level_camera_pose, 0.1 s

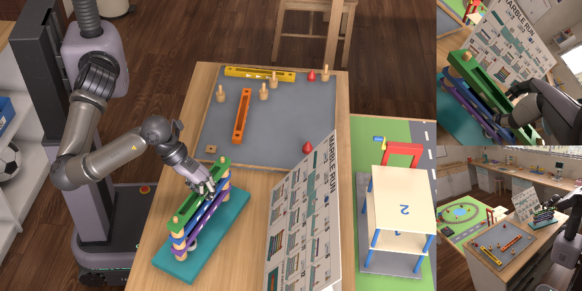R -79 967 802, 0 100 1, 87 0 -48, 41, tips 14 13 105, 18 66 105, 3 66 106, -9 34 56. Base. Camera 1961, -2 71 70, 100 3 0
R480742450500600501587500452041t500500500i500500500m500500500r500500500 B500500500

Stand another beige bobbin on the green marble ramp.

R482735454500600501588500452045t499498499i501502500m502502500
